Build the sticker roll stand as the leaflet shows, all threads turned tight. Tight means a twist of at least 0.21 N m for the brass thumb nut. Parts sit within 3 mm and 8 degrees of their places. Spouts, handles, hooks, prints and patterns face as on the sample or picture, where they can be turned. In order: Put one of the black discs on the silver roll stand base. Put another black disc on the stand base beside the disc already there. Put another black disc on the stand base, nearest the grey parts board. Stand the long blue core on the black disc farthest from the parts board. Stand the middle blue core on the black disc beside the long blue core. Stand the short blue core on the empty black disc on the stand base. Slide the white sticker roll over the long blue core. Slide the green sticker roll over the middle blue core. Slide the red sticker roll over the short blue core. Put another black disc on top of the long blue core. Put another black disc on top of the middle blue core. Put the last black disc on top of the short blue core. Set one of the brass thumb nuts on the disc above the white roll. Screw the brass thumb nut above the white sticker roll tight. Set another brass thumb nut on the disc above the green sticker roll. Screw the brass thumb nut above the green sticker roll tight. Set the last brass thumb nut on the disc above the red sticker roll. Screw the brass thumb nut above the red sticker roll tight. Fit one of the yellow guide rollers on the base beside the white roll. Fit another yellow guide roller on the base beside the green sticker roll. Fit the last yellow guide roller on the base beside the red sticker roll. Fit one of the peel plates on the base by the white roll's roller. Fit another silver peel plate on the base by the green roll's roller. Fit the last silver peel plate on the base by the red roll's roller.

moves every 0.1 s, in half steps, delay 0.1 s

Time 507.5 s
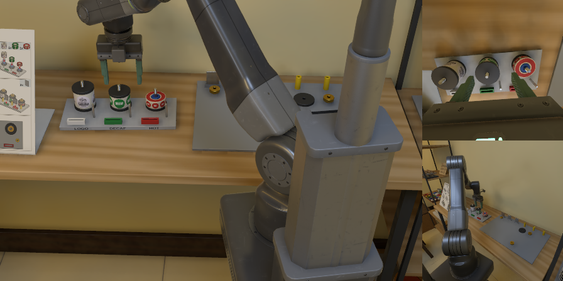C539 R449720589500600500600500505074e493606525

R628492508500488500500
R632496508500486500500
R632498510500484500500
R632498508500482500500
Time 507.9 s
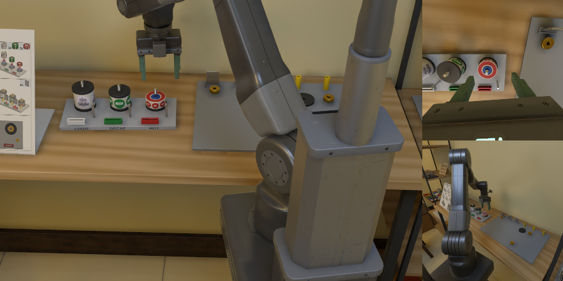C539 R476719591500600500599500515074e506599526

R632498510500482498500
R632498508500482498500
R632500508500482498500
R632498508500482500500
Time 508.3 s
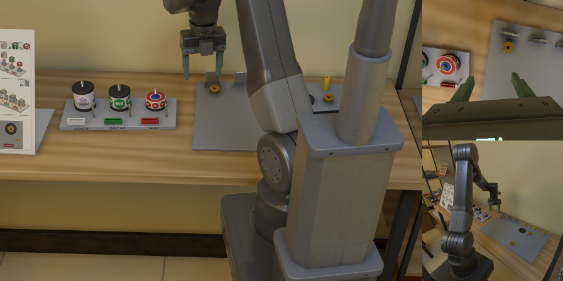C539 R503719593500600500596500528074e519596527

R632498510500482500500
R632498510500484498500
R630500510502484498500
R630502508502484498500
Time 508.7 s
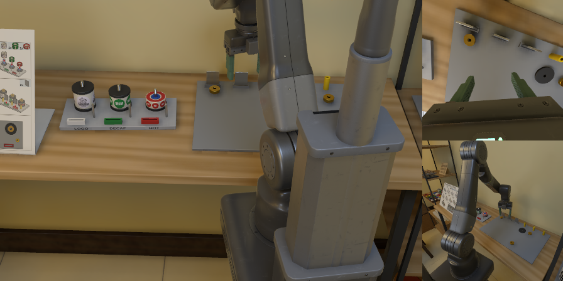C539 R531719595499600500592501540074e532595530

R630510508500486498500
R622528509500490498500
R608546508500492498500
R576560504500494498500
